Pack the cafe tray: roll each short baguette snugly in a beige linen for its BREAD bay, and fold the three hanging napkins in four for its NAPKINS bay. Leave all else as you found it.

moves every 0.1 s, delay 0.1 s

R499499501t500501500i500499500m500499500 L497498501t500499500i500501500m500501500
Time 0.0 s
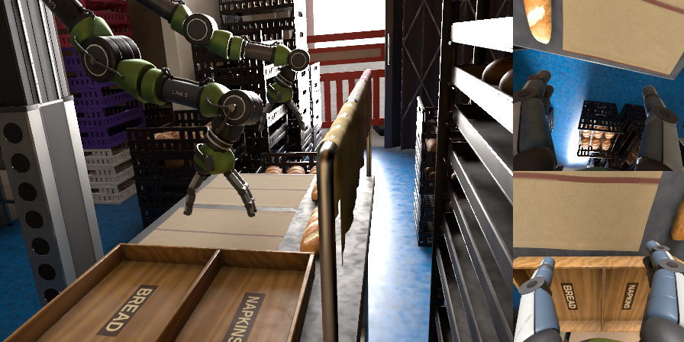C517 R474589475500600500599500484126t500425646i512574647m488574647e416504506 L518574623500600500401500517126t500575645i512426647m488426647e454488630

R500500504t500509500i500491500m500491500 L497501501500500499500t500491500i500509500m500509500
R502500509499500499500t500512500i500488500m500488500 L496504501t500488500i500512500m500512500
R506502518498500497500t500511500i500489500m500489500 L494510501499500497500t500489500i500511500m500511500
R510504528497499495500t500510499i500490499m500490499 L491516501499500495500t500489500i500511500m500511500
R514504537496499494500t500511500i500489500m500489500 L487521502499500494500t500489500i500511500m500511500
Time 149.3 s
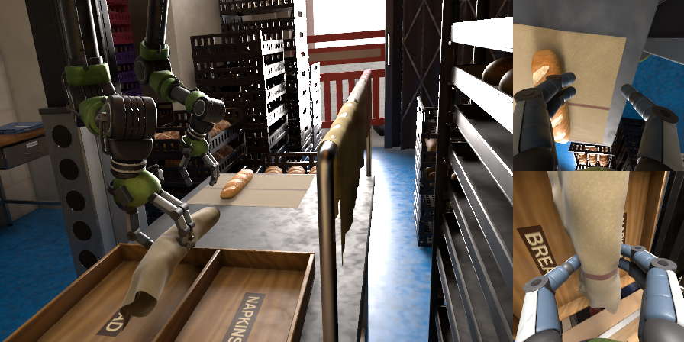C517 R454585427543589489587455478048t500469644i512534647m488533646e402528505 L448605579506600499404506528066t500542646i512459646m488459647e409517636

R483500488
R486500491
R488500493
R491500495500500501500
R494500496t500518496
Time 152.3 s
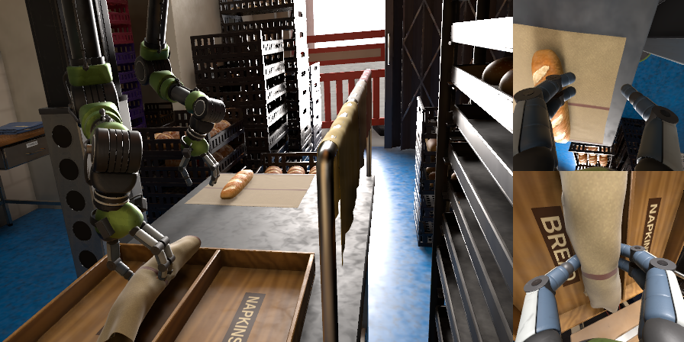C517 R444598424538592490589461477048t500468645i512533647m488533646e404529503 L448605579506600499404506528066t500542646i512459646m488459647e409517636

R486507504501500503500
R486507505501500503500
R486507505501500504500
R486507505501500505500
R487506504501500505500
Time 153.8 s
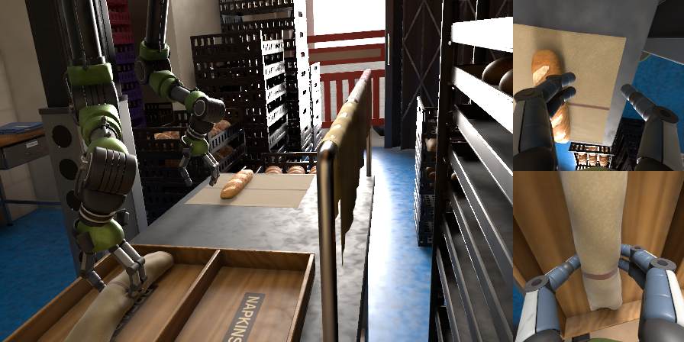C517 R427607428517598495595482476048t500469645i512533647m488533646e404528504 L448605579506600499404506528066t500542646i512459646m488459647e409517636

R493503503502500505500
R493503503501500504500
R494503502501500504500
R495503502501500503500
R496503501501500503500m500485497
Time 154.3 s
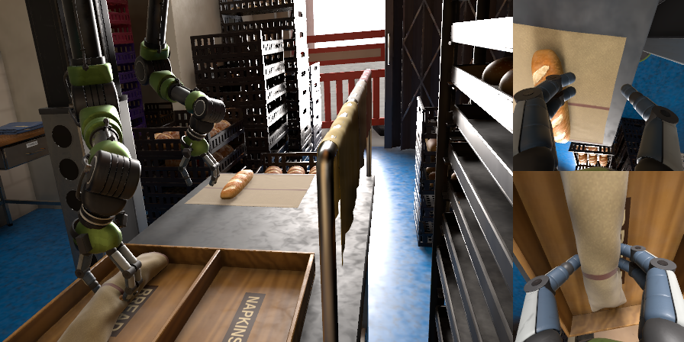C517 R425608429510599497596489475048t500469645i512534647m488534646e404528503 L448605579506600499404506528066t500542646i512459646m488459647e409517636

hold
R497503501500500502500t500518496
Ri500483497m500484497
Rt500518495i500483496
hold
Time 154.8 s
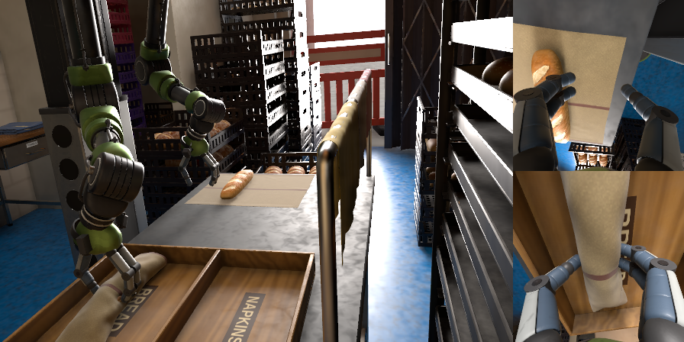C517 R424609429507600498597493475048t500469645i512535647m488534647e405529502 L448605579506600499404506528066t500542646i512459646m488459647e409517636

hold
hold
Rt500518495i500481496m500482496
hold
Rt500519495m500481496
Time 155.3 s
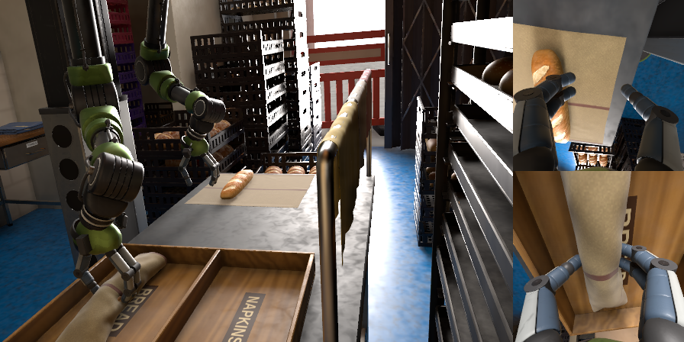C517 R423609429507600497597492475048t500470644i512536647m488535647e405529503 L448605579506600499404506528066t500542646i512459646m488459647e409517636

Ri500480496
R499502501501500500500
hold
Rt500519495
hold
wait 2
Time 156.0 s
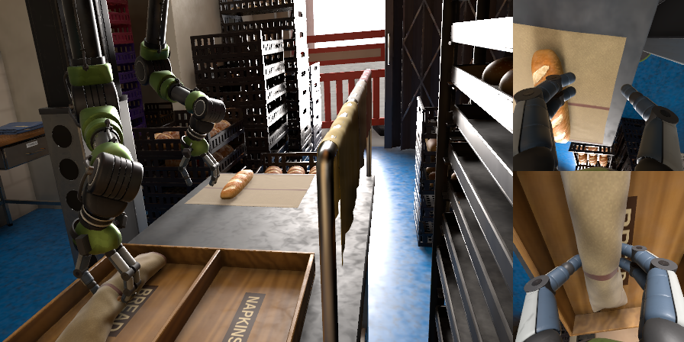C517 R423609429507600498597493475048t500470644i512536647m488535647e405529502 L448605579506600499404506528066t500542646i512459646m488459647e409517636

hold
hold
hold
hold
hold
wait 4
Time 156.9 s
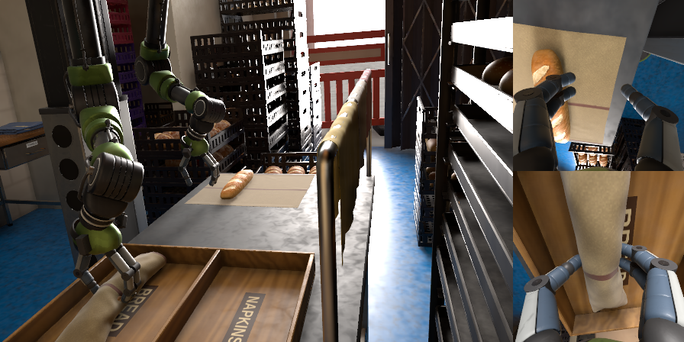C517 R423609429507600498597493475048t500470644i512536647m488535647e405529502 L448605579506600499404506528066t500542646i512459646m488459647e409517636

hold
hold
hold
hold
hold
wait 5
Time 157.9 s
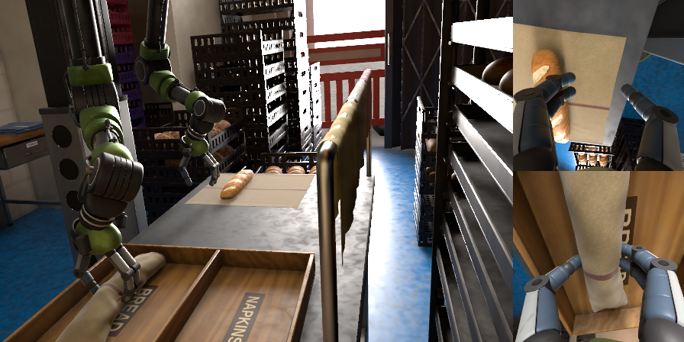C517 R423609429507600498597493475048t500470644i512536647m488536647e405529502 L448605579506600499404506528066t500542646i512459646m488459647e409517636

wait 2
R500501501 L500498500t500502500i500497500m500497500
Rt500514497i500484497m500484497 L501497499499500499500t500511500i500489500m500489500
Rt500501500i500495499m500495499 L502494499499500497500t500519500i500481500m500481500
Rt500490501i500504499m500504499 L503492498498500496500t500522500i500479500m500478500
R500500500t500488501i500506499m500506499 L505490497498500495500t500517500i500482500m500482500
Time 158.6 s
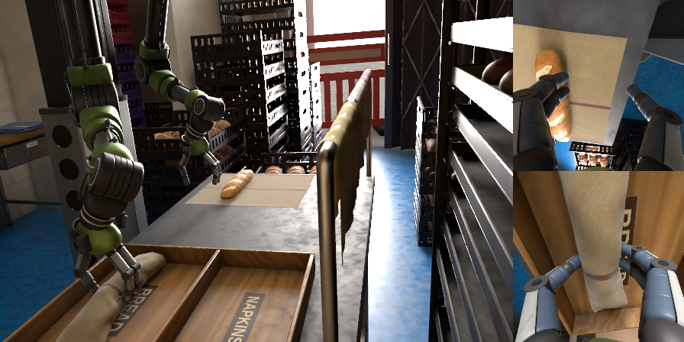C517 R423609429507600498597493475049t500469644i512535647m488535647e405529502 L449603579508600498404508528092t500556646i512446647m488446647e409517637

R500499500t500488501i500507500m500507500 L507489496498500494500m500490499
R500496500t500494500i500504500m500504500 L509491496498500494500
R499494500499500499500t500499500m500501500 L511494496498500495500
R499490500499500497500 L514497494
R500487500499500496500 L517499492
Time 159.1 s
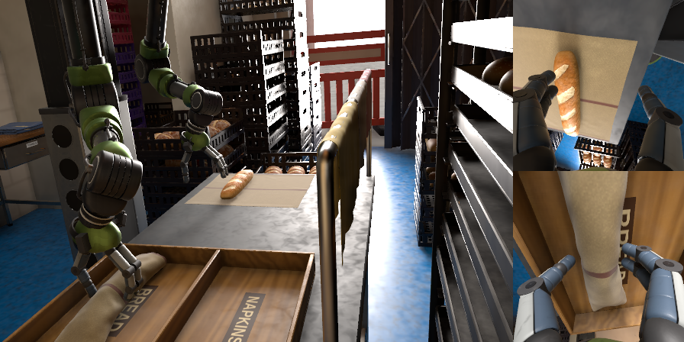C517 R423608429508600498597492475067t500457645i512541647m488541646e405529503 L453600577516599495405516528120t500569646i512432647m488432646e409516639

R500483500499500495500 L519501491
R501481500498500494500 L521501490
R501480500498500493500 L522501490
R503481500498500493500 L523501490
R504482501498500492500 L521502491501500501500
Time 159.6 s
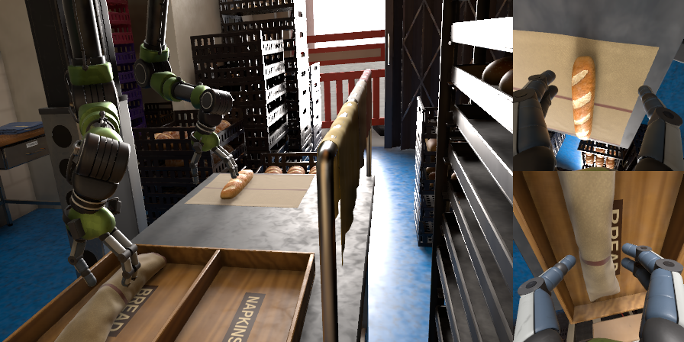C517 R424600429516599496595483476066t500458645i512541647m488541646e403528507 L461600573516599495405517528120t500569646i512432647m488432646e410520631

R507483501498500492500 L519503491
R508485501498500492500 L515503492
R510487501498500493500 L511503494
R511489501498501494500 L506505497501500503500
R513491502499501495500 L504507498501500505500
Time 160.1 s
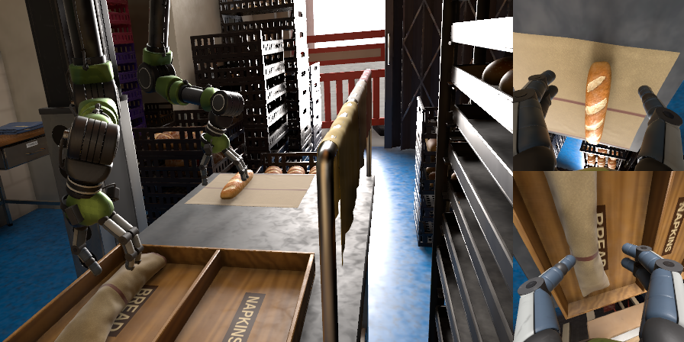C517 R428594429527596493593472476066t500458645i512541647m488541646e403528510 L468601570515599496405516528120t500569646i512432647m488432646e414523624

R516492502499502496500 L502510498502500506500
R518494502499501496500 L501514498502500507500
R520495503499501496500 L501516499502500507500
R521495503499501496500 L501516500502500506500
R520496503499501496500 L501514500502500505500
